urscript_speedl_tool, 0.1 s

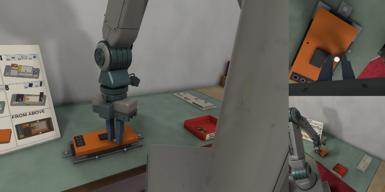R -66 283 431, 1 100 0, 89 -1 -46, 16. Base. Camera 325, 2 34 94, 100 -5 0

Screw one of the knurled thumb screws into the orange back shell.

speedl(in_tool([-0.001, -0.001, -0.015, 0.00, 0.00, 0.00]), a=5)
rq_move(217)
set_base([0.000, 0.000, 0.00])
